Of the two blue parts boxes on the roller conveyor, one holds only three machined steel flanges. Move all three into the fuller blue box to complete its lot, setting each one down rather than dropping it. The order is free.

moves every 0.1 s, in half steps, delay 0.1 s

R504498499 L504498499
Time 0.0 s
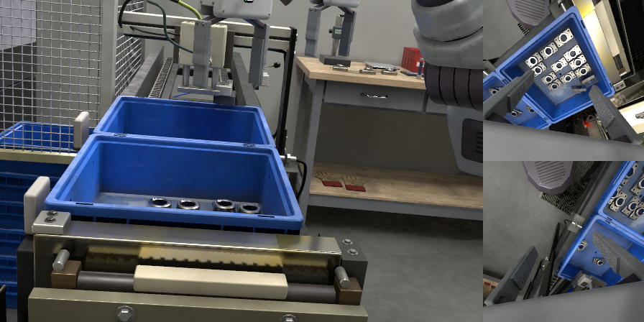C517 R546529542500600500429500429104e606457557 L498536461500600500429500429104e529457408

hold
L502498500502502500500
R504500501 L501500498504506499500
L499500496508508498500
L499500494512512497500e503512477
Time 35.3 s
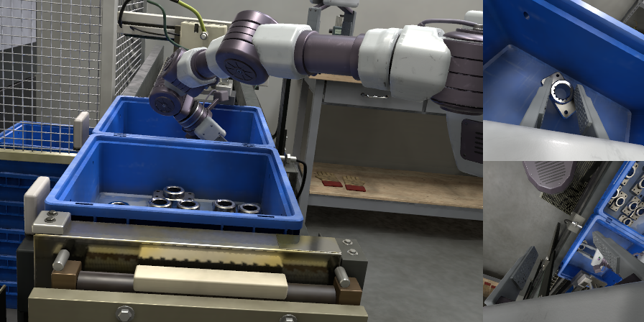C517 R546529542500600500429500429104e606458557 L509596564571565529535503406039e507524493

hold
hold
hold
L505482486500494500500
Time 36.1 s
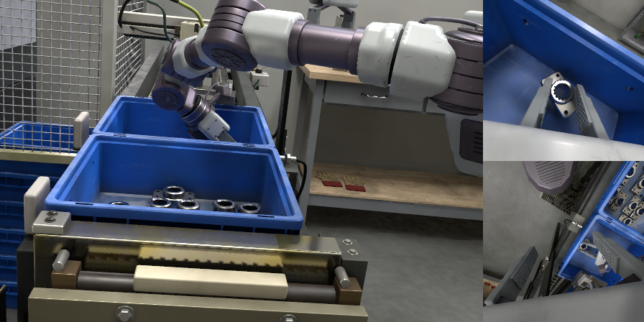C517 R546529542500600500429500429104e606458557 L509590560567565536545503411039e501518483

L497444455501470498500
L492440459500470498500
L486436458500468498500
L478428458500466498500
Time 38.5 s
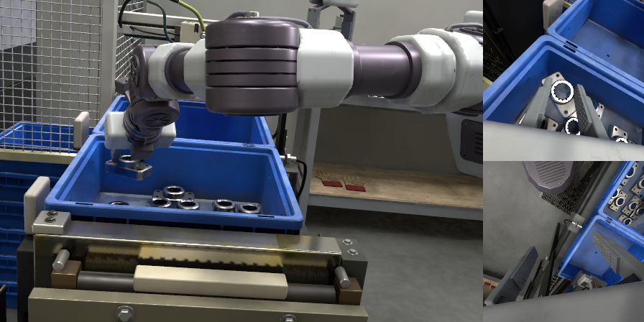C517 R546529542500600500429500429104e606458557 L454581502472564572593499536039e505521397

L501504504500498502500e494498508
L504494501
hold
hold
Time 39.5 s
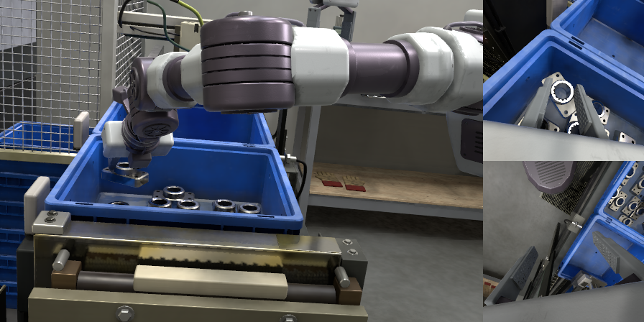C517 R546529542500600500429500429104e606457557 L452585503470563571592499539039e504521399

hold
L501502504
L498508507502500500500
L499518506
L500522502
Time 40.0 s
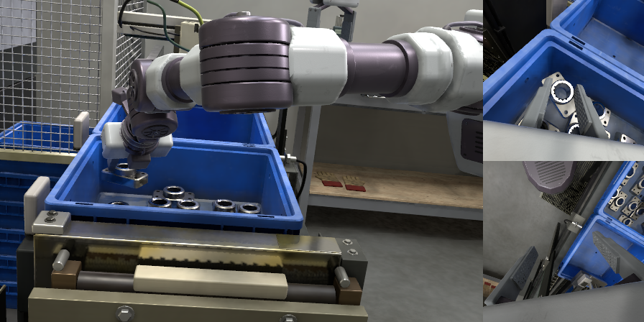C517 R546529542500600500429500429104e606457557 L452586504470563572592499539039e503521400

L504526499
L504528499
L504528499
L502524501
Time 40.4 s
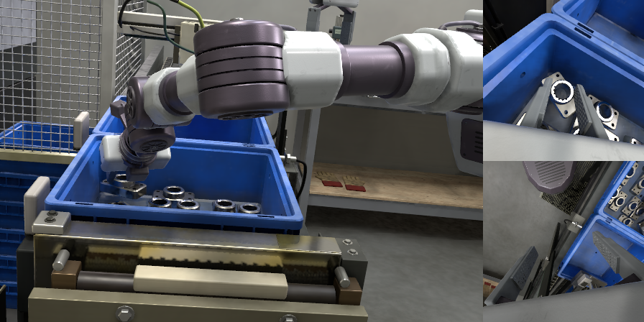C517 R546529542500600500429500429104e606457557 L451592504470563572592498539039e502523402

L502518501
L504512499
L504504499
L504498499
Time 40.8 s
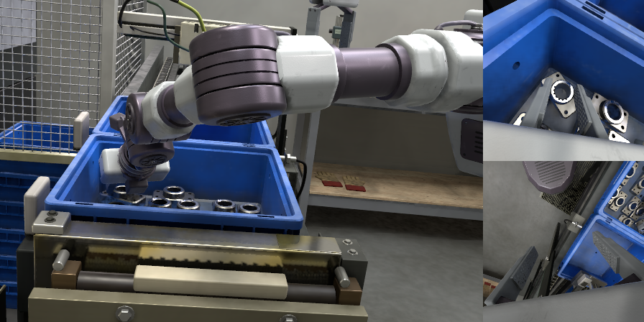C517 R546529542500600500429500429104e606457557 L451597505470563572592498539039e501524403

hold
hold
L504500499500500500514
L504500499500500500509
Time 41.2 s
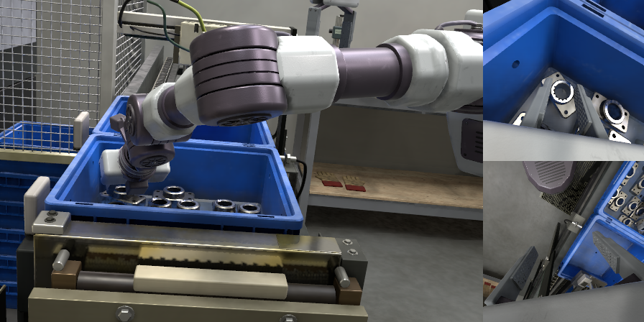C517 R546529542500600500429500429104e606457557 L451598505470563572592499539039e501524403

hold
hold
L502494500
L503474497
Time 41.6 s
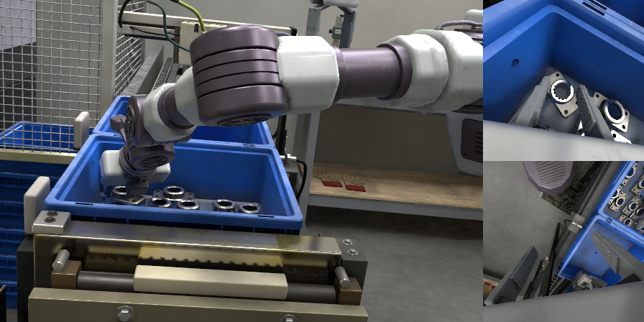C517 R546529542500600500429500429104e606458557 L452598505470563572592498539048e501525403

L505450495
L511422487
L518406479500500502540
L519398467500500500540
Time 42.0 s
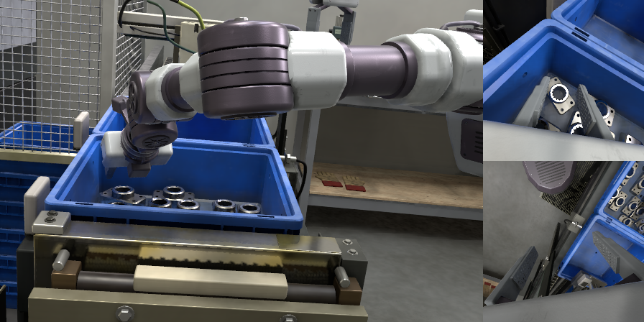C517 R546529542500600500429500429104e606458557 L453587503470563572592499539048e503522400

L519396458500500500540
L518396455500500500540
L516400457498500500540
L514408464498500499533
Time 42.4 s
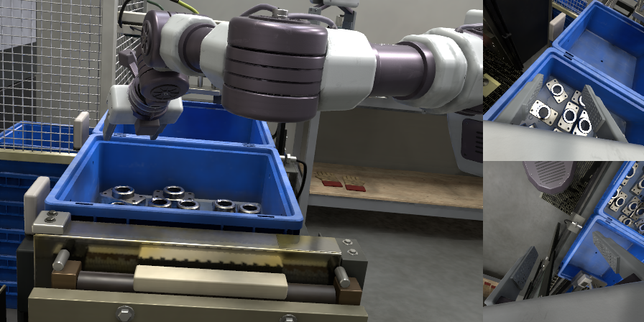C517 R546529542500600500429500429104e606458557 L455568495469562572592499540071e510519390

L513422470500500498500
L510452483
hold
L502496500
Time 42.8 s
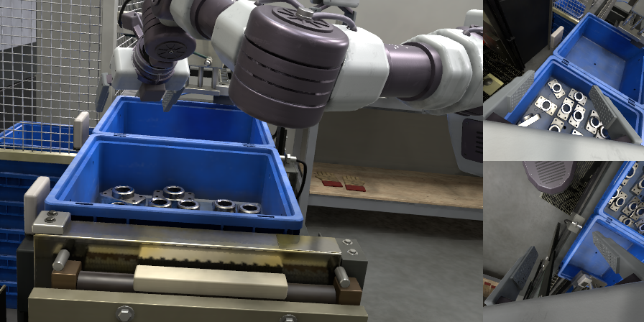C517 R546529542500600500429500429104e606458557 L458553489470562572592499540104e513518386

hold
hold
hold
hold
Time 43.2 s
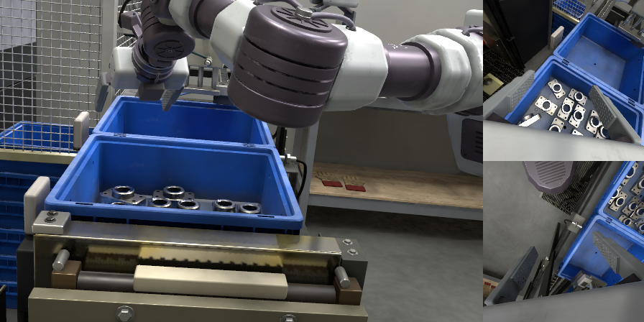C517 R546529542500600500429500429104e606458557 L457553489470563572592499540104e512518387

hold
hold
hold
hold
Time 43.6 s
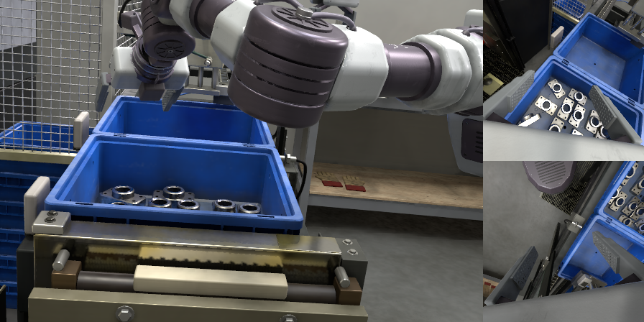C517 R546529542500600500429500429104e606458557 L458553489470563572592499540104e512518387

hold
hold
hold
hold
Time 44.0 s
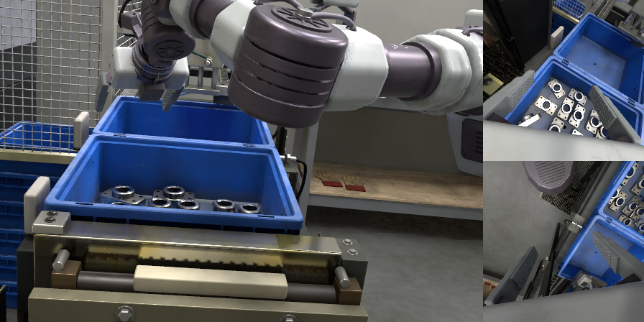C517 R546529542500600500429500429104e606458557 L457553489470563572592499540104e512518387

done
